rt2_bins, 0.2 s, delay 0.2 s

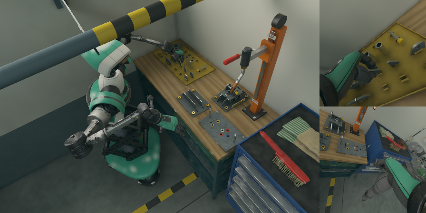R 420 -355 278, 0 0 -100, 100 0 0, 96, tips 15 -12 123, 21 106 124, 4 106 125, -13 107 122, -28 104 102. L 485 453 63, 0 0 -100, -86 -52 0, 1, tips 15 -38 124, 24 -54 125, 7 -54 125, -10 -40 59, -21 -40 54. Base. Camera 503 -985 1217, -12 64 -76, 99 1 -15

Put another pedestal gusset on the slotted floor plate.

0 128 128 128 128 128 128 0 128 128 128 128 128 128 128 128 128 128 128 128 128 128 128 138 96 139 129 126 128 255 128 128 128 128 128 128 128 128 128 128 127 127 128 128 127 128 128 128
